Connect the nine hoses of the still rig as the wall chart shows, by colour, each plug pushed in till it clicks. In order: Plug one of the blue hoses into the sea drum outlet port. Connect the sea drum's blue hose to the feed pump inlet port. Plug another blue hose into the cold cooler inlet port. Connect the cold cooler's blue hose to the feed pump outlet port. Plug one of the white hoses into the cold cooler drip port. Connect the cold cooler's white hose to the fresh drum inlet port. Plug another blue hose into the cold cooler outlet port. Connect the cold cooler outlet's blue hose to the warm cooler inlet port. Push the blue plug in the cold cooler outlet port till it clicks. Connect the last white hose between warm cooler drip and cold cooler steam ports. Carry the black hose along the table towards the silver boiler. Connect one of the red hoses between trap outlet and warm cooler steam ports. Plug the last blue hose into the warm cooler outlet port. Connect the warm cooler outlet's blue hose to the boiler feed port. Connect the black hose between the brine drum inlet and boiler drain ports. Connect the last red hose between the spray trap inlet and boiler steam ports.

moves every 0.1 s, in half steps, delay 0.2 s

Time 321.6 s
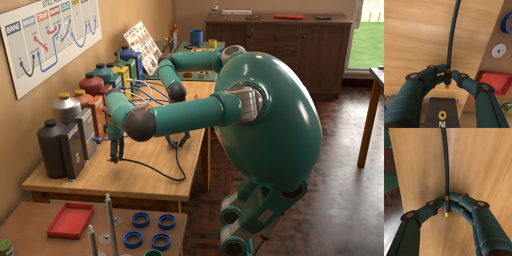C526 R481697613495600505400495496011t500483646i512510648m488513647e472631683 L429683562494600496495495400008t500514644i512490646m488487646e464617497

hold
Rt500520491
hold
hold
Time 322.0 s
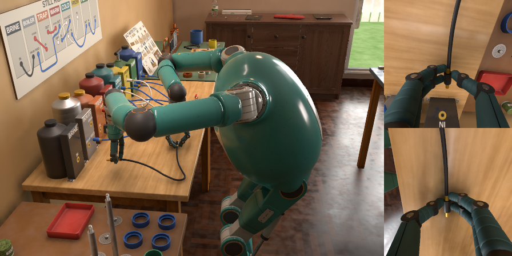C526 R481697613495600505400495496008t500485645i512508647m488511646e472632683 L429683562494600496495495400008t500514644i512490646m488487646e464617497

R496486498500498500500t500525487i500481490m500481491
R491468496500494500500t500526487i500480490m500480491
R470454488500478500500
R448450479500460500500 L498500499
R433454474500446500500 L485500499502502501500
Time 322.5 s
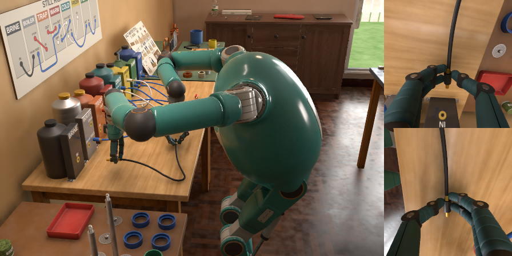C526 R478691611495600505401495488007t500485645i512508647m488511646e471627682 L429683562494600496495495400008t500514644i512490646m488487646e464617497

R424460469499438502500 L468500502502506501500
R421470470499438502500 L452502503502510501500
R421478470497436501500 L440502504504512502500
R424486469497436501500 L436502504504510502500
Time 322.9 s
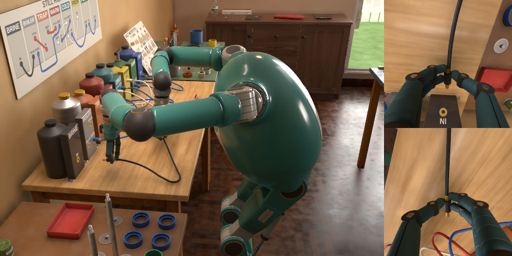C526 R462682605493600502415495448007t500485645i512508647m488511646e469621679 L423683562493600497491497400008t500514644i512490646m488487646e463618499

R428492469499438502500e490490471 L440502504504508502500
R440496473499448502500 L454502504504504502500
R452498479499458502500 L470500503504502502500
R469500487499470502500 L483500503
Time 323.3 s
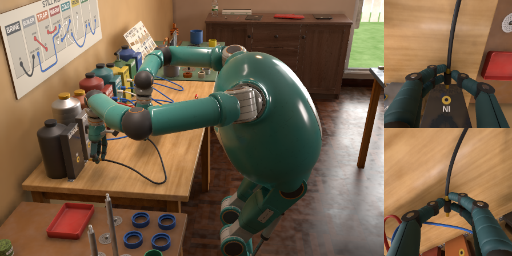C526 R447680599493600499446495416007t500486645i512509647m488511646e467619672 L410684563493600501485499401008t500514644i512490646m488487646e460620505

R482500491499482502500
R491500496500490500500 L497500501499500502500
R495500497
hold
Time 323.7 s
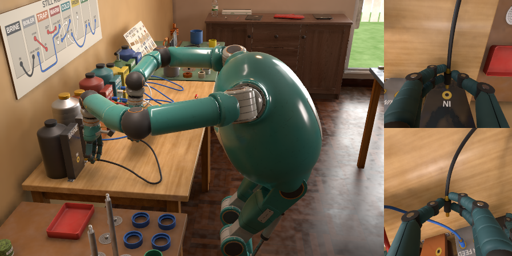C526 R442680596493600497461495408007t500486645i512509647m488511646e466619670 L408684564492600501484500401008t500514644i512490646m488487646e460620506

hold
hold
L493502501500496500500
L486502502500494500500
R500500500500498500500 L480502504
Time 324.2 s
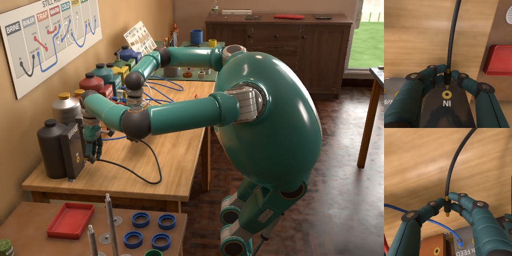C526 R441680596493600497461495408007t500486645i512509647m488511647e466619670 L408684564492600501484500401008t500514644i512490646m488487646e460620506

L478502505500498500500
L480500504
L483500503
L486500502
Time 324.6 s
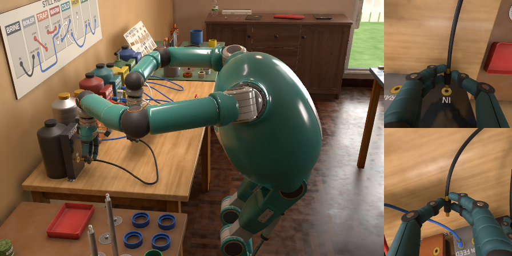C526 R441680596493600497461495408007t500486645i512509647m488511647e466619670 L403684564492600501488500401008t500514644i512490646m488487646e459621510

L488500501
hold
L496500500
hold
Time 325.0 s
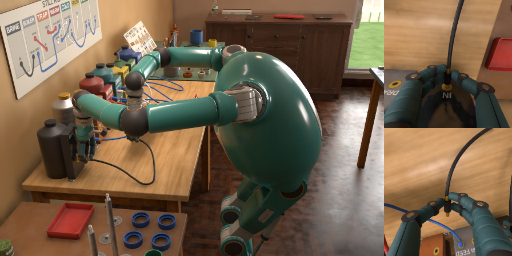C526 R441680596493600497461495408007t500486645i512509647m488511647e466619670 L401684565492600501488500401008t500514644i512490646m488487646e458621512

hold
L493500501t500474485i500521489m500521490
L488500501t500470482i500524487m500524488
L484500501m500525488
L484500501
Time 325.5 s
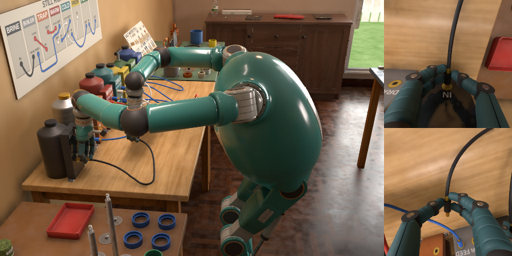C526 R441680596493600497461495408007t500486645i512509647m488511647e466619670 L400684565492600501488500401008t500513644i512490646m488487646e458621512

L484498501
L481498502
L477498502
L475498501
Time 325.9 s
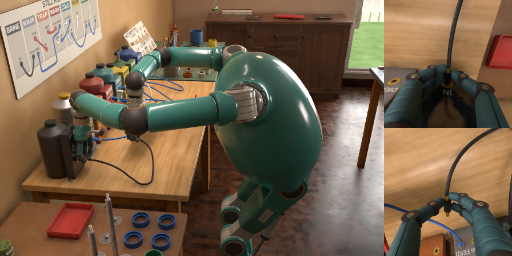C526 R442679596493600497461495408007t500486645i512509647m488511647e466619669 L399684565493600501487500401007t500513644i512490646m488487646e458621515

hold
L484498501
hold
hold
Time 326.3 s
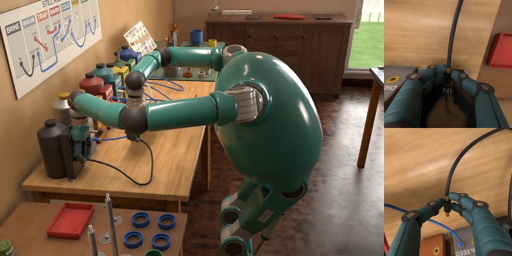C526 R442679596493600497461495408007t500486645i512509647m488511647e466619670 L397685565493600501487500401007t500513644i512490646m488487646e457622516

L491498500t500473484i500522488m500522489
L498498499t500486493i500509495m500511495e502490492
L498498499t500503500i500494500m500497500
Lt500509502i500489501m500492501
Lt500510502i500488501m500491501
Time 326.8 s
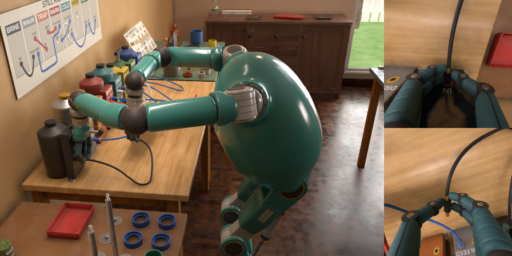C526 R441679596493600497461495408007t500486645i512509647m488511647e466619670 L398684565492600501487500401008t500514644i512490646m488486646e457620515

hold
Lt500503500i500496500m500497500
hold
L502498501t500499500i500501500m500501500
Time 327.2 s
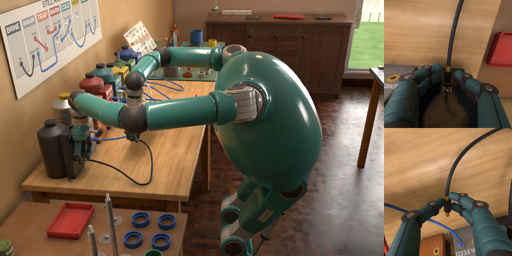C526 R441680596493600497461495408007t500486645i512509647m488511647e466619670 L397684565492600501488500401026t500522646i512479647m488479646e457620515

L503484499
L508466497500502500500
L532446489501508498500
R497500501 L562434479501518498500
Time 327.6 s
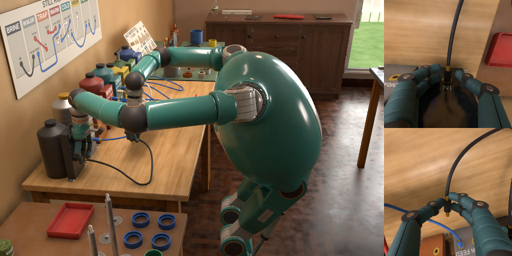C526 R441680596493600497461495408007t500486645i512509647m488511647e466619670 L398682565492600501487500401027t500522646i512479647m488479646e458620514

R486500497500496500500 L588444470500532500500
R470502492501490498500 L608462466500544500500e541472407
R449504486501482498500 L620476465501552498500e549472408
R432506484503476499500 L622482464499554497500
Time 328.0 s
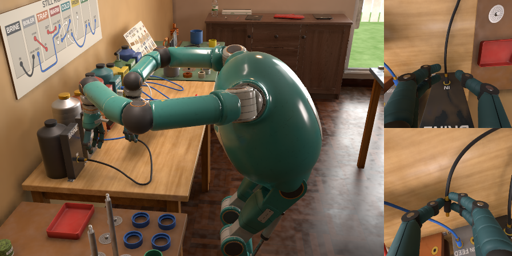C526 R438680596494600497465495407007t500486645i512509647m488511647e466620668 L416669559491600503465500406026t500522646i512479647m488479647e464612497

R426506484503474499500 L616486468499552497500
R425510485504476497500 L608490470499548497500
R425508490503480499500 L587492476499540497500
R431510495503486499500 L564494482499530497500
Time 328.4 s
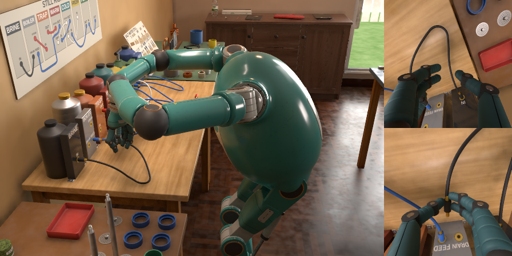C526 R422681592497600499482498402007t500486645i512509647m488511647e464621656 L442665552493600505432499426026t500522646i512479647m488479647e476608480

R447510499502492501500 L543496490501520498500
R466508501500496500500 L526498493501512498500
R482504500500498500500 L514498498
R492500498 L506498501501502498500
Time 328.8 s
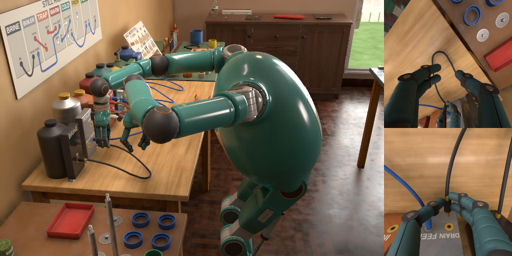C526 R411683592498600500489500401007t500486645i512509647m488511647e464622645 L452664549494600506421500439026t500522646i512479647m488479647e481607475

hold
R499500502
hold
hold
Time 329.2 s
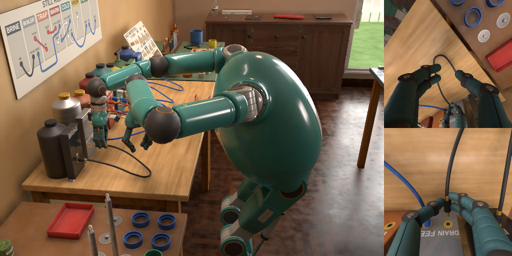C526 R410683592498600500490500401007t500486645i512509647m488511647e464622644 L453664549495600507420500439026t500522646i512479647m488479647e481606475

R493500501501498503500
R486500502
R479500501501500503500
R478500500501500503500
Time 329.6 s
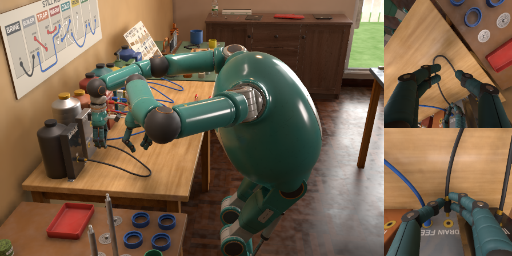C526 R408683592497600500491500400007t500486645i512509647m488511647e464622643 L453664549495600507420500439026t500522646i512479647m488479647e481606475

R479500501
R483500503
R488500503
R488500501
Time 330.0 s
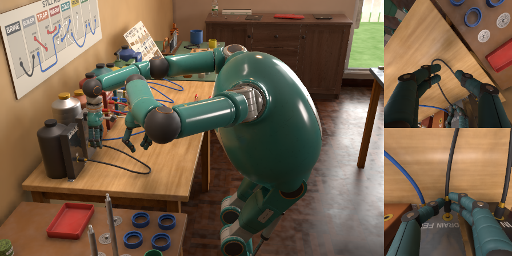C526 R404683593496600501491500400007t500486645i512509647m488511647e465622638 L453664549495600507420500439026t500522646i512479647m488479647e481606475

R492500503
R494500504499500502500
L498502499
hold
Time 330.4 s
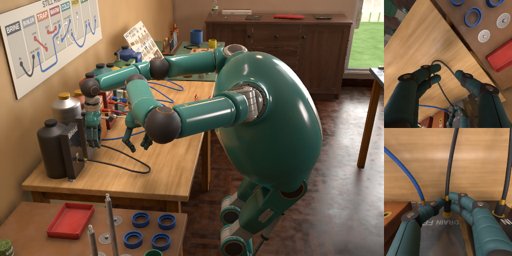C526 R403683593496600501491500400007t500486645i512509647m488511647e465622637 L453664549495600507420500439026t500522646i512479647m488479647e481606475

Rt500529484i500476487m500477488
R490500502501502503500t500532481i500474485m500474486
R485500504500502504500t500533480i500473485
R485500504500502504500m500473486
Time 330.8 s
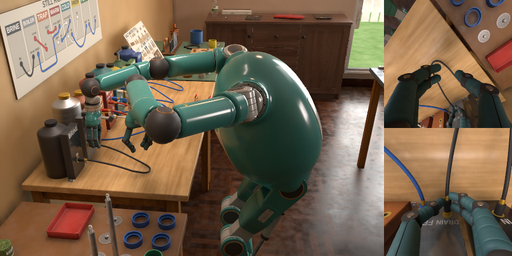C526 R402683593495600501490500400007t500486645i512509647m488511646e465622637 L453664549495600507420500439026t500522646i512479647m488479647e481607475

R485500504502502505500i500473484
R482500505
R479500506
R475500506
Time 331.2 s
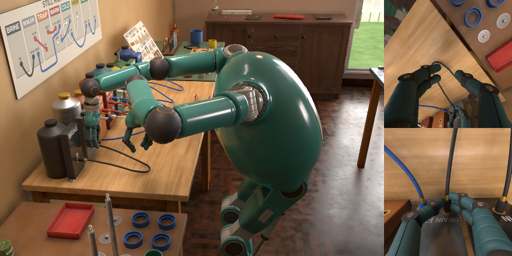C526 R401683593494600501490501401007t500486645i512509647m488511646e465622636 L453664549495600507420500439026t500522646i512479647m488479647e481607475

R478500505499502502500
hold
L496502500
hold
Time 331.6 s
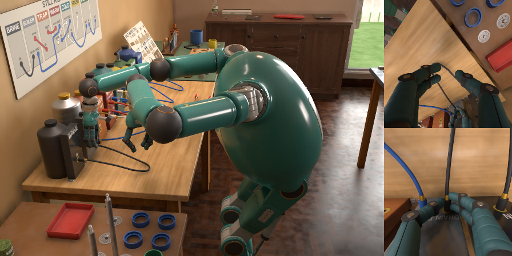C526 R400683593494600501489501401006t500486645i512508647m488511647e466622631 L454664549495600507420500439026t500522646i512479647m488479647e481607475

hold
R489500504t500532480i500474485m500474486
R498500504t500524487i500482490m500482491
R499500502t500507496i500499497m500498497
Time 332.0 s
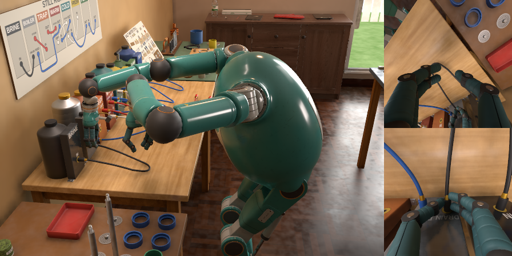C526 R400683593494600501489501401006t500486645i512508647m488511646e466622631 L454664549495600507420500439026t500522646i512479647m488479647e481607475

R499500502t500493501i500511500m500509500
Rt500491501i500513500m500510500
Rt500490501i500513500m500510500
Rt500495500i500507500m500505500
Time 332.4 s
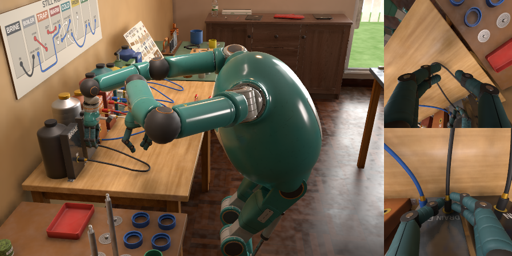C526 R400683593492600501489500401017t500482645i512516646m488517646e465622636 L453664549495600507420500439026t500522646i512479647m488479647e481607475

Rt500499500i500502500
R500498500
R502486501
R506468501i500499500e497476514
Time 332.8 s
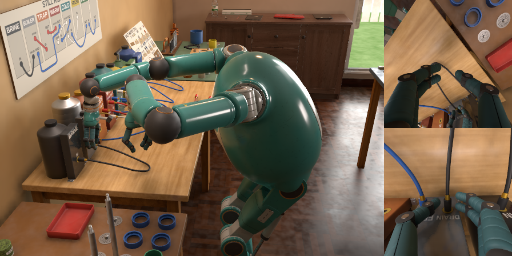C526 R400683593492600501489500401028t500477645i512522646m488522646e465622636 L453664549495600507420500439026t500522646i512479647m488479647e481607475

R517440506500504500500e494460535
R530418512498508499500e495452555 L501500503
R547410532498516499500 L509500513498504499500
R561414552499524497500 L518502527498508499500
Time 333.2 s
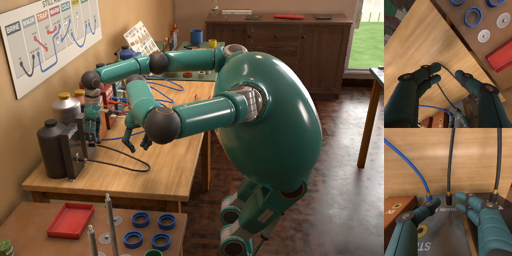C526 R403673594492600501486500401027t500477645i512522646m488522646e464617640 L453664549495600507420501439026t500522646i512479647m488479647e481607475

R570434576499530497500 L534506552499514502500e469502532
R572454593499534497500 L545510576499518502500e452500557
R574468603499538497500 L549512595497522501500
R571474606498540499500 L544512611497526501500
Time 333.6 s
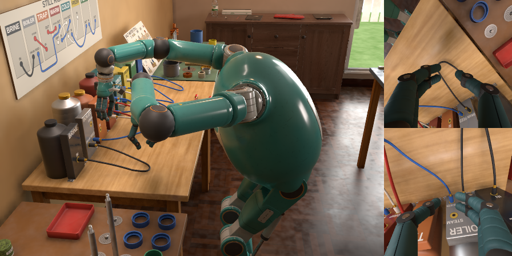C526 R418656610492600501465499406027t500477645i512521646m488522646e467607669 L460665560495600506415499448026t500522646i512479647m488479647e474607483

R564486609499540497500e553488610 L532514616498526499500
R561490612499542497500e564486607 L522512620500524500500
R557498615499546497500e568494598 L517512620499524502500
R550506616499546497500e577498593 L513514620499524502500
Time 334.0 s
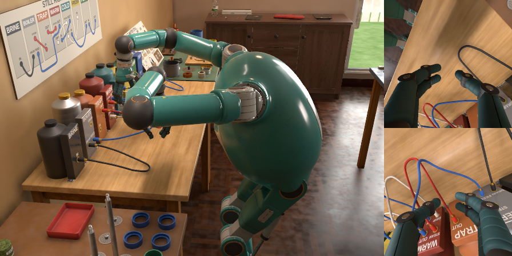C526 R433652634492600502438497422027t500477645i512521646m488522646e479603694 L467668585496600506406498465026t500522646i512479647m488479647e460610508

R544510619498548499500e585496586 L509514622499524502500
R539514620498550499500e589494577 L508514620499524502500
R535520620498550499500 L507516622501522503500
R531522618500548500500 L504518620501520503500
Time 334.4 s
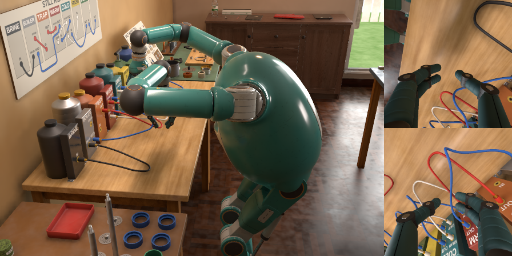C526 R443654660493600503414496450027t500477645i512521646m488522646e497602713 L470671612496600504401497483026t500522646i512479647m488479647e456613537

R526522606500544500500 L501520616501518503500
R521520593500540500500 L499524611501514503500e531508604
R517514571500530500500 L496522589501510503500
R513510551500522500500 L495518569501508503500
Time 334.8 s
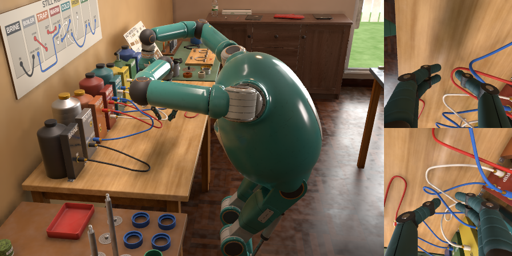C526 R449659684494600504402495482027t500477645i512521646m488522646e514602723 L470676638496600504400496496026t500522646i512479647m488479647e461615562

R508508533500514500500 L495512547
R506504521500508500500 L498508528502502501500
R501502512 L497504514
R500502504500502500500 L499502506
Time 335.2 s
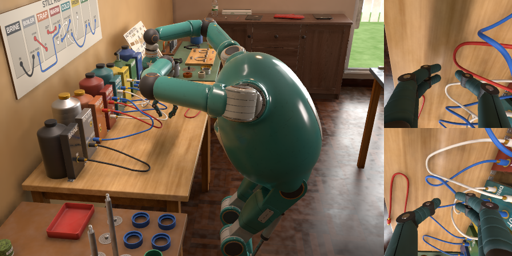C526 R452660692495600505400495494027t500477645i512521646m488522646e520601725 L470679650495600504400495500026t500522646i512479647m488479647e466617573

L499500502
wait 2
B500499500
B500497499
B499493498
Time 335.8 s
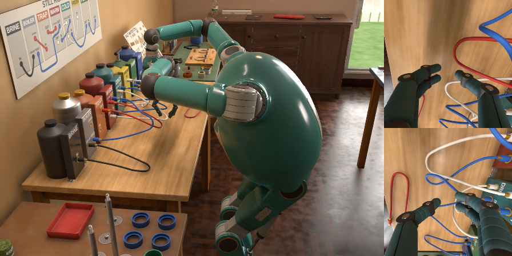C526 R452661693495600505400495495027t500477645i512521646m488522646e521601726 L470679651495600505400495501026t500522646i512479647m488479647e466617573

B498489498
B498486497
B497483496
B497480495
